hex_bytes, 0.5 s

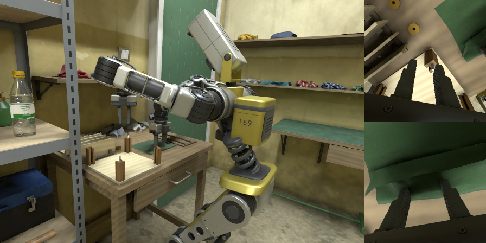R -94 357 1000, 1 100 -1, 58 0 81, 46. L -260 225 950, 0 100 -1, 100 0 7, 26. Base. Camera 1182, 1 22 98, 100 -6 0

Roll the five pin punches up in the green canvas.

8D27FF7FD80080080095A800800800800800800C3C800800800
